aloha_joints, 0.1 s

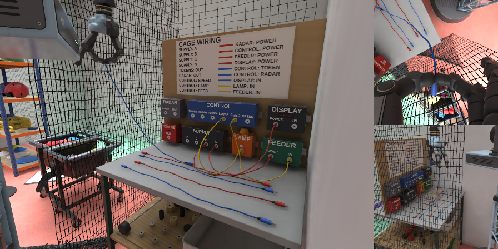R joints -75 16 -13 132 -161 -31 42, 246 432 459, -7 8 -99, -99 -8 7, 0, tips 0 -13 158, 30 96 176, 0 7 161, -30 94 176. Torso joints 793. Base. Camera 228 -478 390, 38 90 -22, 92 -39 0
[-1.303, 0.280, -0.223, 2.309, -2.813, -0.541, 0.730, 0.00, 0.000, -0.013, 0.158, 0.030, 0.096, 0.176, 0.000, 0.007, 0.161, -0.030, 0.094, 0.176, 0.793, 0.000, 0.000, 0.000]

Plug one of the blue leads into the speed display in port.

[-1.343, 0.231, -0.257, 2.325, -2.868, -0.571, 0.810, 0.00, 0.000, -0.001, 0.151, 0.030, 0.095, 0.176, 0.000, -0.011, 0.148, -0.030, 0.095, 0.176, 0.793, 0.000, 0.000, 0.000]
